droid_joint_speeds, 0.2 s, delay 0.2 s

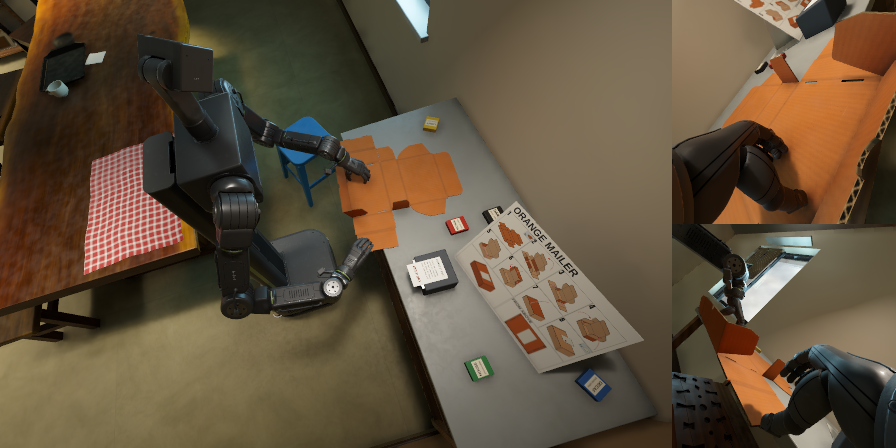R joints -32 24 13 105 116 -45 -98, 361 -249 49, 52 45 -73, 56 47 68, 50, tips 13 8 104, 17 70 105, 3 71 105, -10 71 102, -23 73 92. L joints 9 20 -38 107 13 -65 14, 436 52 15, 0 0 -100, -87 50 0, 50, tips 13 -8 105, 17 -70 105, 3 -71 105, -10 -71 102, -23 -73 92. Torso joints 831. Base. Camera 305 -661 1119, -1 45 -89, 95 -27 -14

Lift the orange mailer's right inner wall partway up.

[0.24, -0.19, -0.09, -0.48, 0.01, -0.17, -0.35, 0.38, 0.000, 0.000, 0.000, 0.000, 0.000, 0.000, 0.000, 0.000, 0.000, 0.000, 0.000, 0.000, 0.000, 0.000, 0.000, 0.00, 0.00, 0.00, 0.00, 0.00, 0.00, 0.00, 0.36, 0.000, 0.000, 0.000, 0.000, 0.000, 0.000, 0.000, 0.000, 0.000, 0.000, 0.000, 0.000, 0.000, 0.000, 0.000, 0.000, 0.000, 0.000, 0.00]
